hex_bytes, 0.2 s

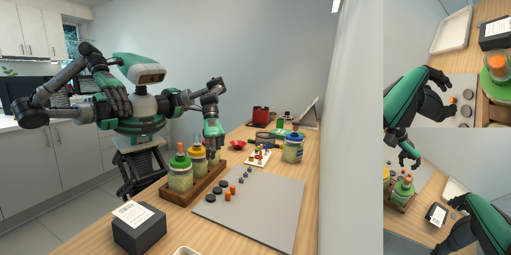R -259 124 672, -1 100 -1, 80 0 -60, 96, tips 15 -12 123, 21 106 124, 4 106 125, -13 107 122, -28 104 102. L 65 304 703, 1 100 0, -6 0 100, 34, tips 15 -23 125, 24 -71 125, 7 -71 125, -10 -40 66, -22 -39 59. Base. Camera 491, 0 27 96, 100 1 0

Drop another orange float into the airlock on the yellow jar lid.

80080080080080080000080080080080080080080080080080080080080080080068F7C69AB7FD80272EA59800800800800800800800800800800800800800800800800800800
